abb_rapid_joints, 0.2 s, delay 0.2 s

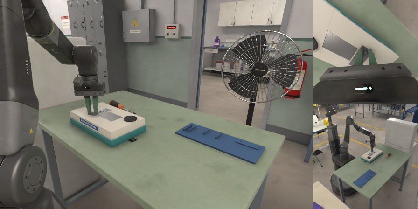R joints -45 24 95 0 61 4, 405 248 73, 0 0 -100, -65 76 0, 15. Torso joints 319. Base. Camera 20 -451 371, 70 63 -33, 67 -74 1
MoveAbsJ [-44.5,23.6,95.0,0.0,61.3,4.0], vmax, fine, tool0;
g_MoveTo 14.8;
Set_torso [318.6];
Set_base [0.0,0.0,0.0];

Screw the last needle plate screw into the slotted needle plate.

MoveAbsJ [-44.5,23.8,94.7,0.1,61.5,-47.4], vmax, fine, tool0;
Set_base [0.1,0.0,0.0];
